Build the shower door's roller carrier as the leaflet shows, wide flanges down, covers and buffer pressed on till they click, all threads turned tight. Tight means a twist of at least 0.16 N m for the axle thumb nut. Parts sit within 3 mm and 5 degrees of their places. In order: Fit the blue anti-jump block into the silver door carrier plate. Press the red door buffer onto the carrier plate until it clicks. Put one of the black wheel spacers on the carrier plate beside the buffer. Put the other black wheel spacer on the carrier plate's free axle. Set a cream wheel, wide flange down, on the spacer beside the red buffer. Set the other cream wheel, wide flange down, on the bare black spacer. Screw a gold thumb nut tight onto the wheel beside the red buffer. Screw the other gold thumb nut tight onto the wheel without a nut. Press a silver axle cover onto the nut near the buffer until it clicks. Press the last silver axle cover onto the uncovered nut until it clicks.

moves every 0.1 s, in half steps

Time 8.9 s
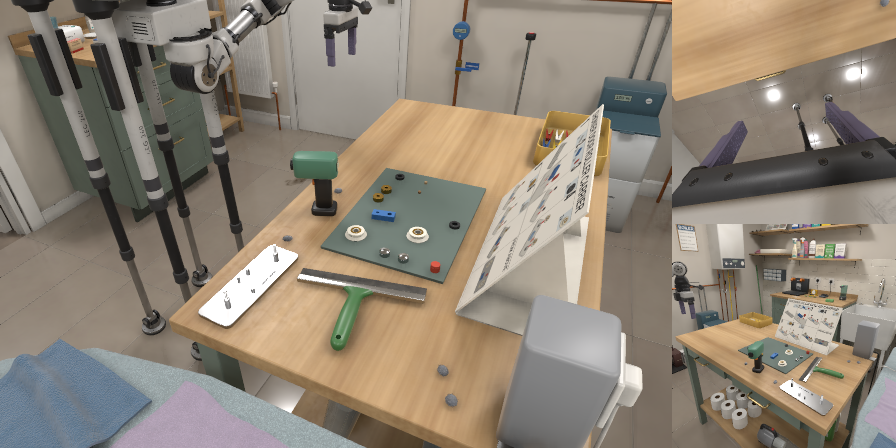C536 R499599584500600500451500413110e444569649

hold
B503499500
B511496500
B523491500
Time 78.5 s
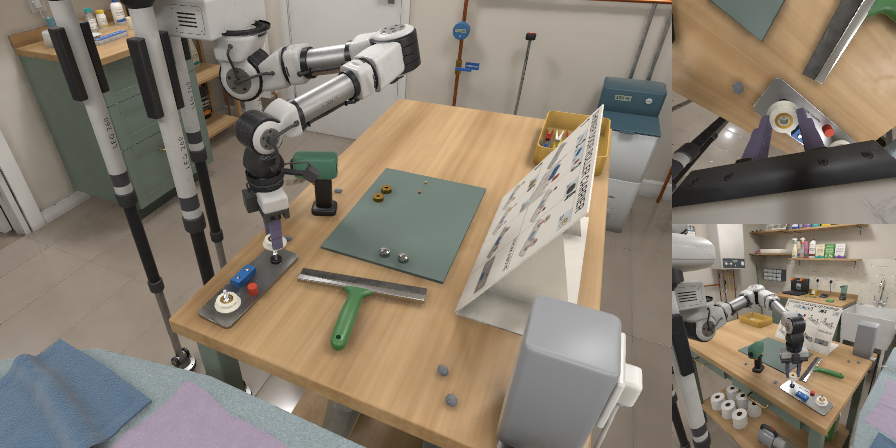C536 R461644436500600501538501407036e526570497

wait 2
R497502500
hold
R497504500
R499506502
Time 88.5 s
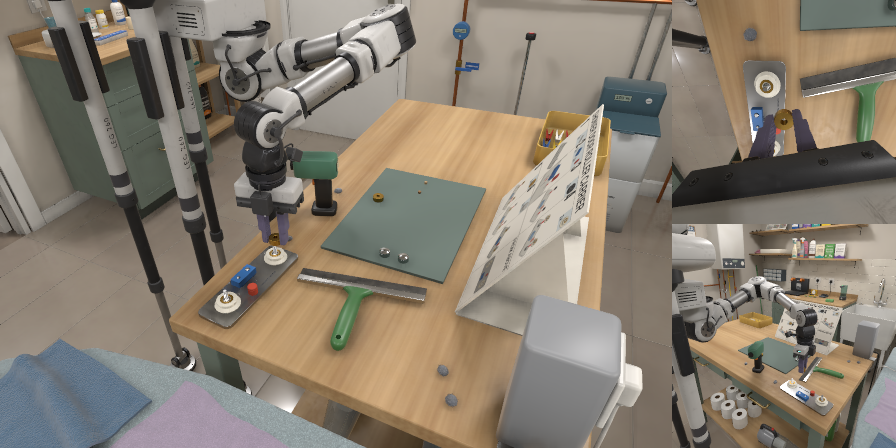C536 R462636424500600501597500477024e521560493

R420498421498444499500
R423500423497446500500
R428504427499450502500
R442514441499458502500
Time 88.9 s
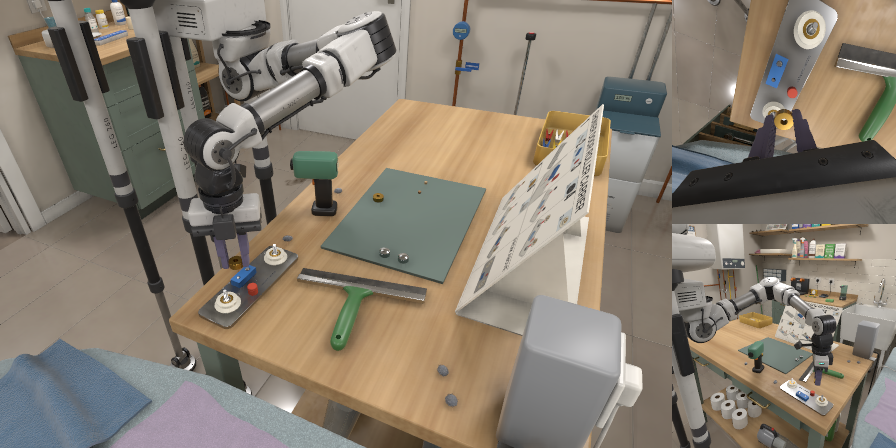C536 R446637408500600501599500514024e509559473

R457522458500470500500
R476530476498484499500
R490532490498492499500
R500526497
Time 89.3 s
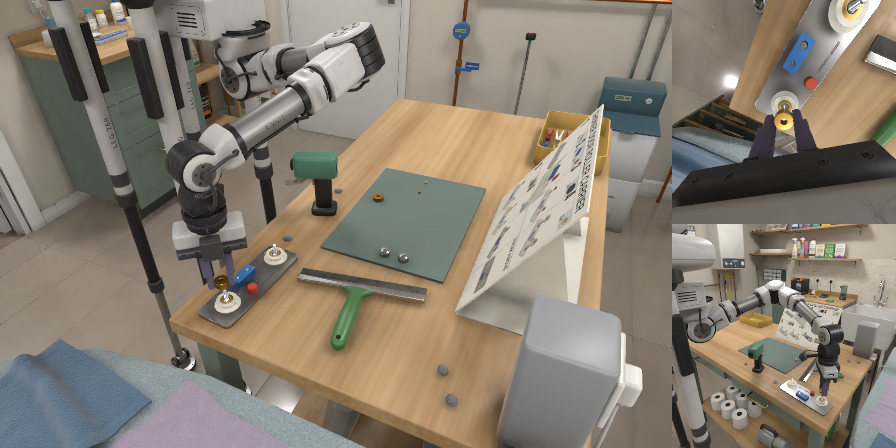C536 R442643404501600500597499526024e503561465

R500518500
hold
hold
hold
R502500501
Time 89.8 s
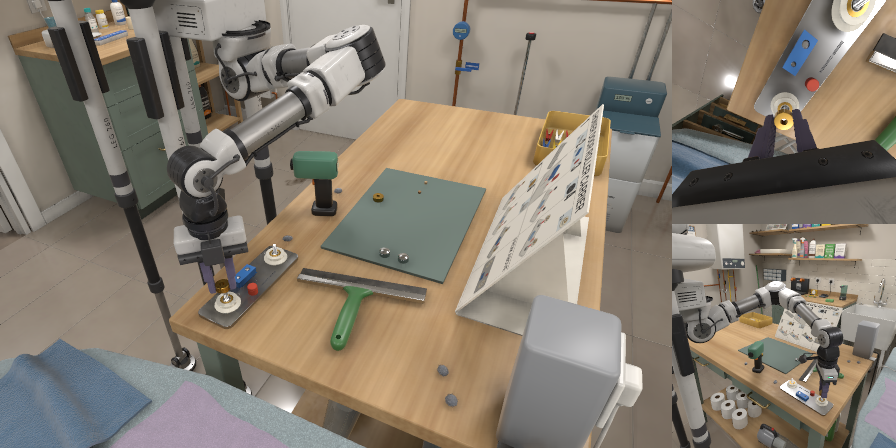C536 R442645404500600500597500525024e503563465

R502504501
R503506500
R500506500
R500506500
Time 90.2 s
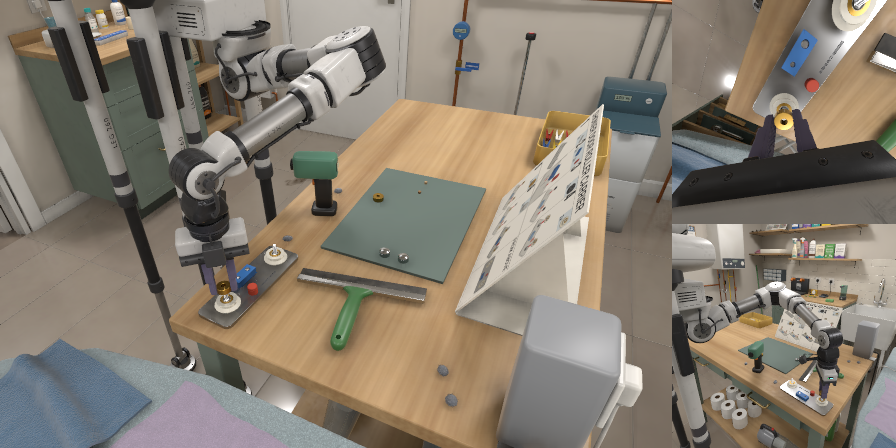C536 R442646404500600500597500525024e504563465

R500510500
R500512500
R500512500
R500512500
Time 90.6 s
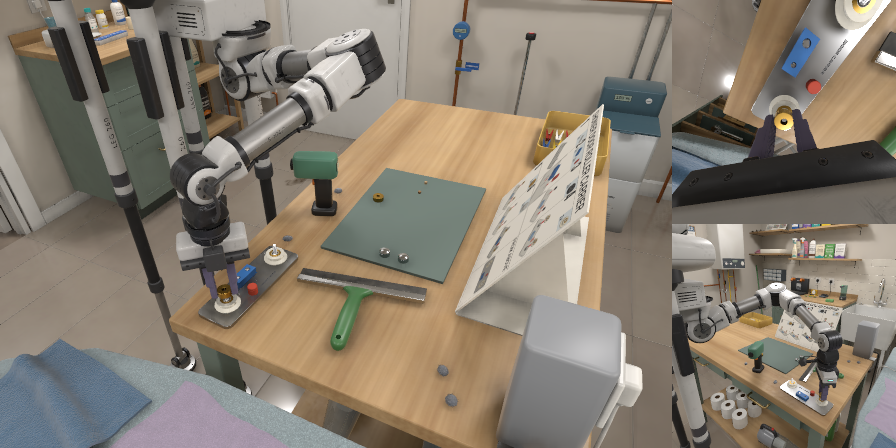C536 R442648404500600500597499525024e504564464

R500512500
R500510500
R500508500
hold
R500504500
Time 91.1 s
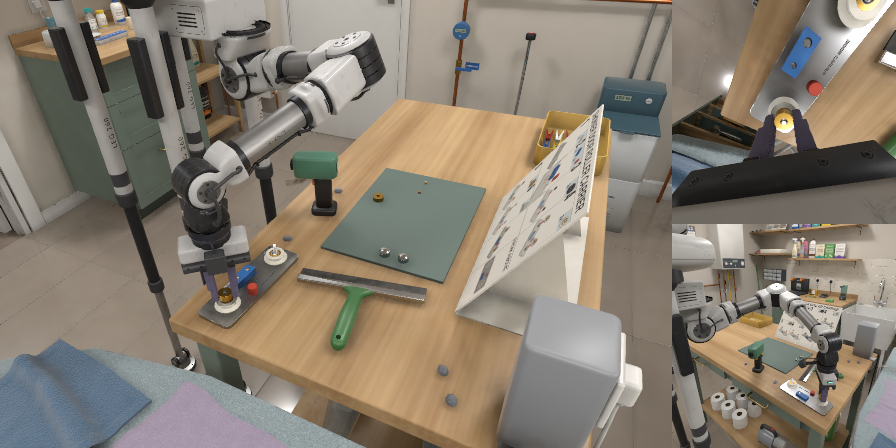C536 R442650404501600500597499525024e504565464

hold
hold
R500504500500544500500
R500504500500588500500
R500504500500610500500
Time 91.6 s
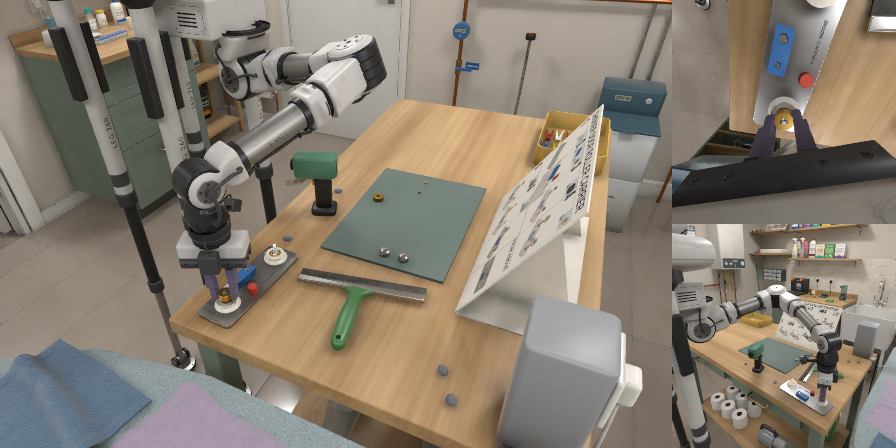C536 R442650404500600500599500486024e504567464

R500504500500612500500
R500504500500612500500
R500504500500610500500
R500504500500610500500
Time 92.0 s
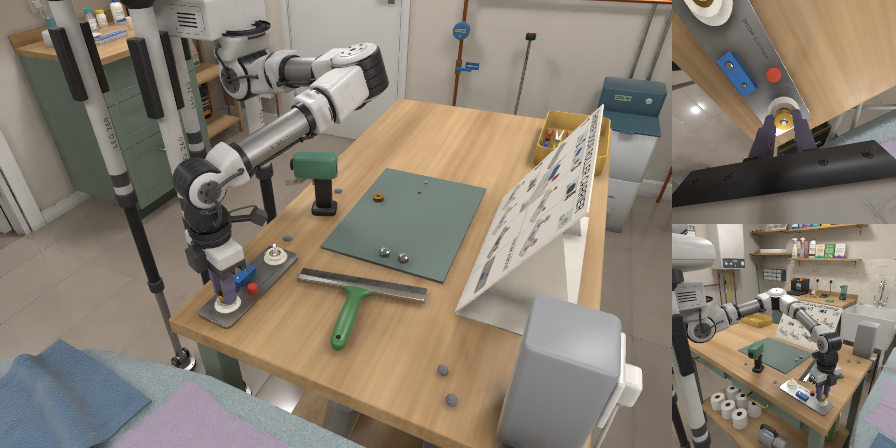C536 R442650404500600500560500420024e506570464

R500502500501612498500
R500502500501612498500
R500502500500612500500
R500502500500610500500
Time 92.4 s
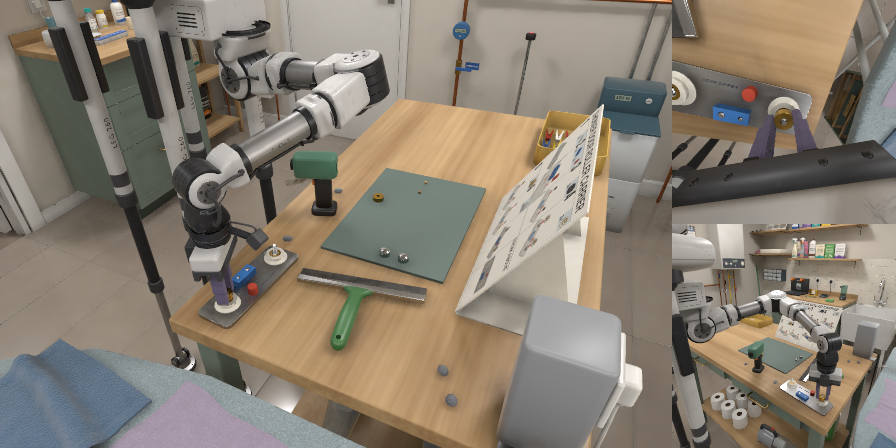C536 R442650404500600500484500401024e506573464

R500502500500610500500
R500502500500610500500
R500502500500610500500
R500500500501610498500
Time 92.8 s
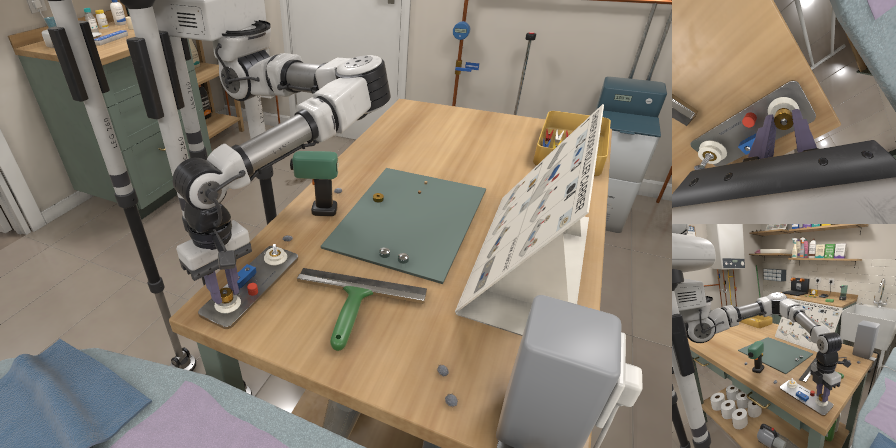C536 R442650404500600500419500442024e507575464

R500500500501610498500
R500500500500610500500
R500500500500610500500
R500500500500610500500
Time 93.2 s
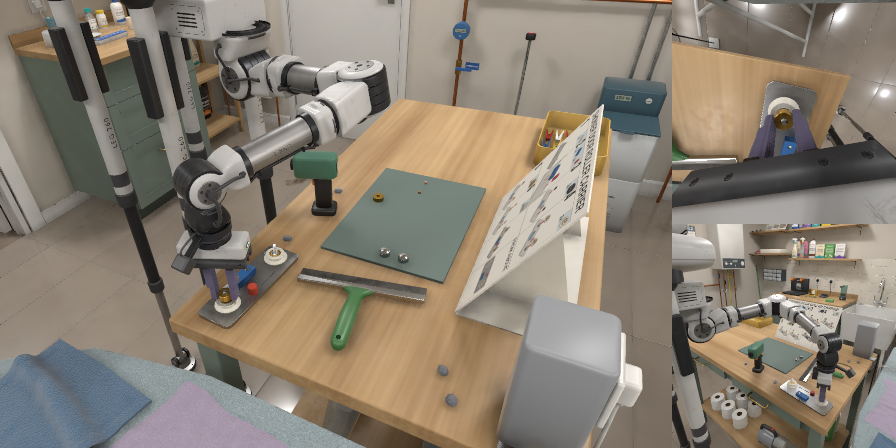C536 R442650404500600500402500518024e507577464

R500500500500602500510
R500500500500566500500
R500500500498526499500
hold
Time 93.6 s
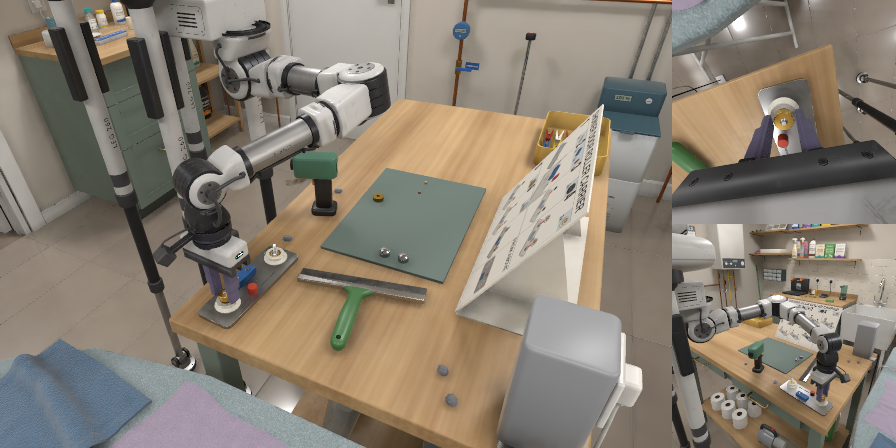C536 R442650404500600500416500554034e507579464

R500500500500500500500
hold
R500500500500492500500
R500500500500454500500
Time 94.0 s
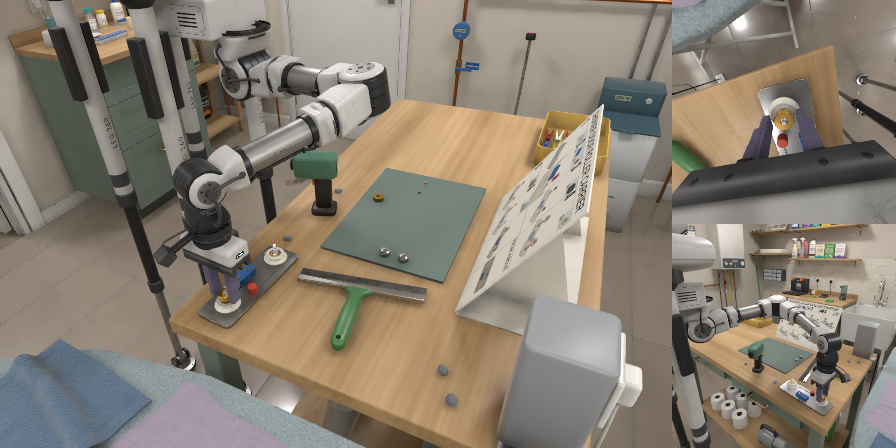C536 R442650404500600500413500550034e508578464

R500500500500410500500
R500500500500388500500
R500500500500384500500
R500500500500384500500
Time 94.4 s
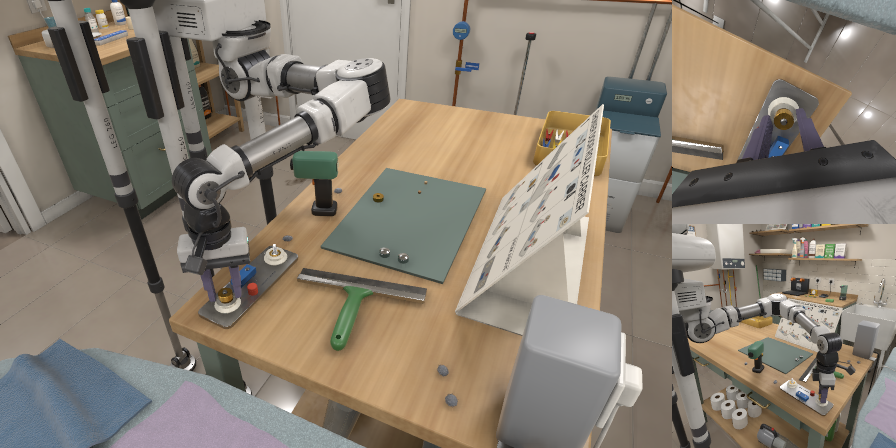C536 R442650404500600500404500473034e507577464

R500500500499384502500
R500500500499384502500
R500498500502384501500
R500498500502384501500
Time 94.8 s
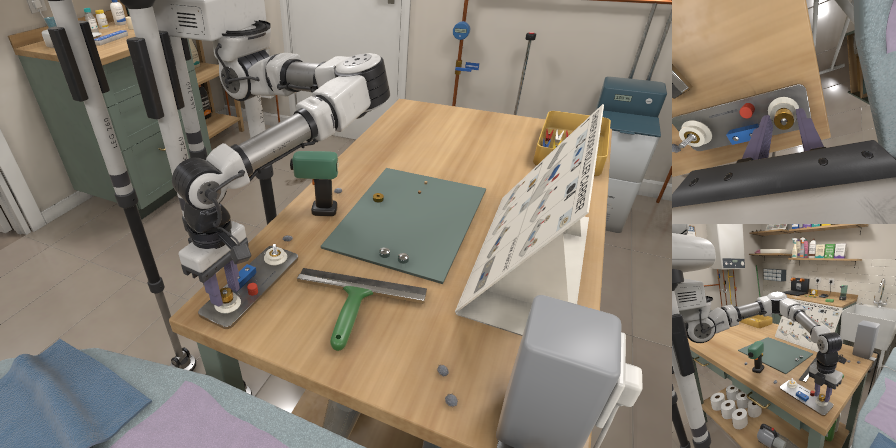C536 R442650404500600501456500410034e507575464

R500500500500384500500
R500500500500384500500
R500500500500386500500
R500500500500384500500
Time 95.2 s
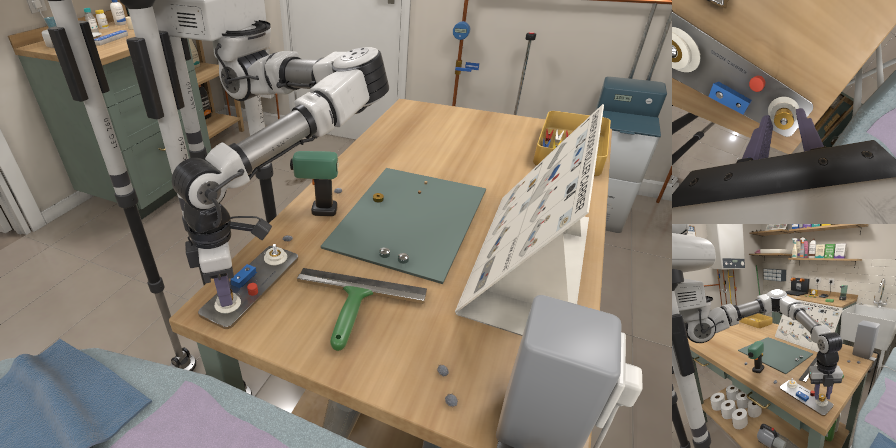C536 R442650404500600501536500407034e506572464

R500500500500384500500
R500500500499384502500
R500500500499384502500
R500500500500384500500
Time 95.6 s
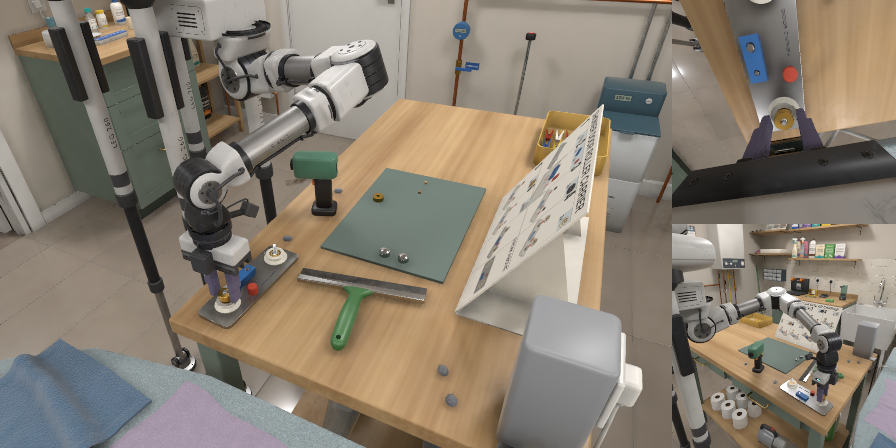C536 R442650404500600500594500465034e505569464

R500498500500384500500
R500498500500384500500
R500500500500384500500
R500500500500386500500
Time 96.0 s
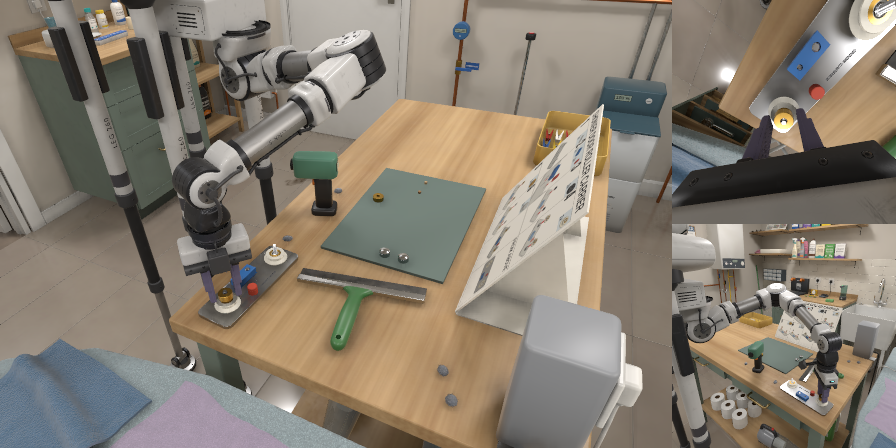C536 R442650404500600500589500546034e504565464

R500500500500386500500
R500500500500384500500
R498500499500384500500
R500500500500384500500
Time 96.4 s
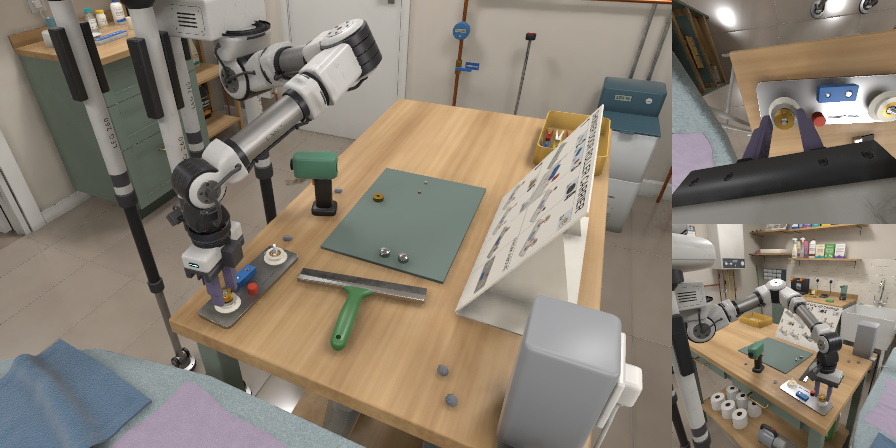C536 R442650404500600500526500597034e502560464

R500500500500392500466
R500498500500430500500
R500500500500472500500
R500500500
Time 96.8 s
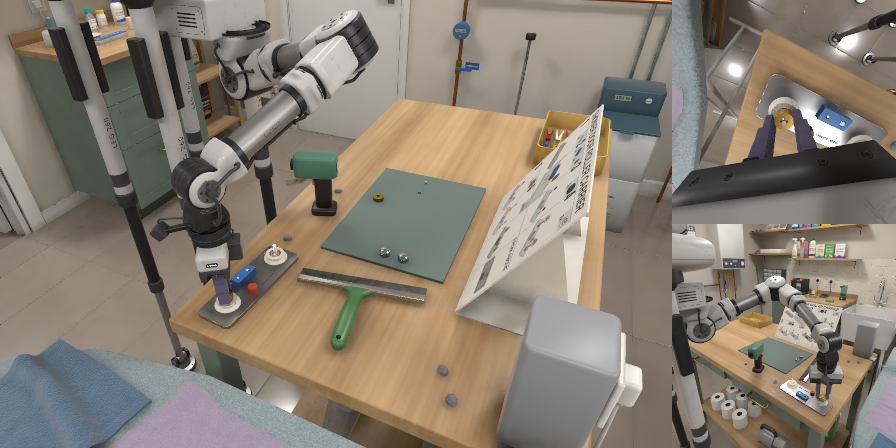C536 R442649404500600500484500599025e500557464

hold
hold
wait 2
R500500500500546500500
R500500500500592500500
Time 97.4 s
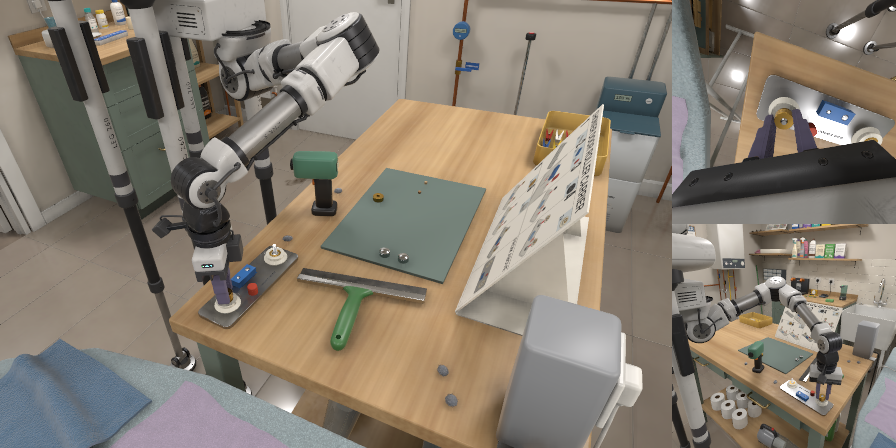C536 R442649404500600500505500600025e500558464

R500500500500614500500
R500500500500616500500
R500500500500616500500
R500500500500614500500
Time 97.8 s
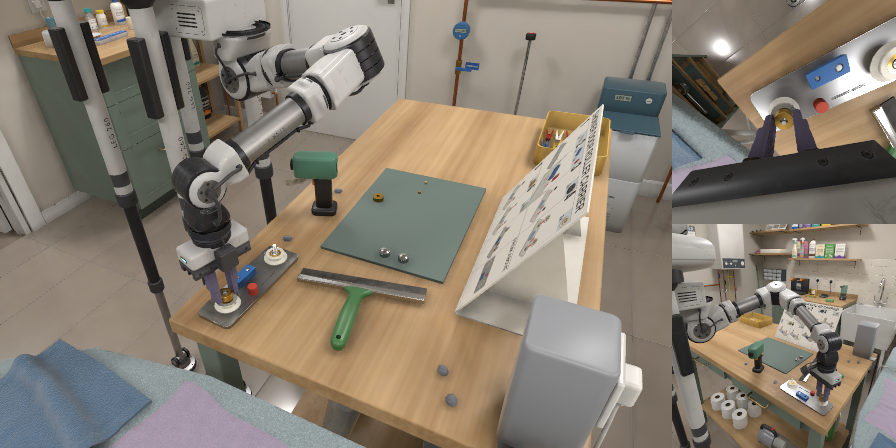C536 R442649404500600500577500563025e503563464

R500500500500614500500
R500500500500616500500
R500500500500616500500
R500500500500616500500
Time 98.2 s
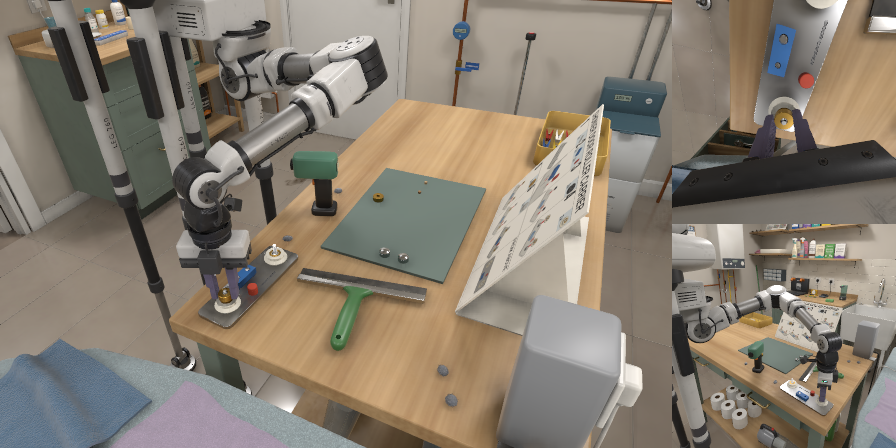C536 R442650404500600500599500486025e505567464

R500500500500616500500
R500500500500614500500
R500500500500614500500
R500500500498616499500
